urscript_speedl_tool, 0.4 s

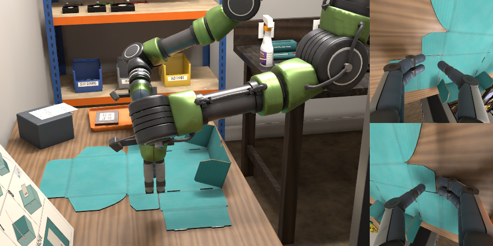R -125 574 1307, 4 91 -42, -10 42 90, 23, tips 0 -21 145, 12 20 146, -12 19 146. L -73 524 962, -3 95 31, -9 -31 94, 24, tips 0 21 145, 12 -20 147, -12 -20 146. Base. Camera 596, -1 38 92, 100 2 0

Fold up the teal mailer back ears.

speedl(in_tool([0.000, -0.001, 0.000, 0.00, 0.00, 0.00]), a=5) # right
rq_move(205) # right
set_thumb([0.000, 0.000, 0.000]) # right
set_index([0.000, 0.000, 0.000]) # right
set_middle([0.000, 0.000, 0.000]) # right
speedl(in_tool([0.018, -0.034, 0.074, -0.18, 0.01, 0.01]), a=5) # left
rq_move(205) # left
set_thumb([0.000, 0.000, 0.000]) # left
set_index([0.000, 0.000, 0.000]) # left
set_middle([0.000, 0.000, 0.000]) # left
set_base([0.000, 0.000, 0.000])
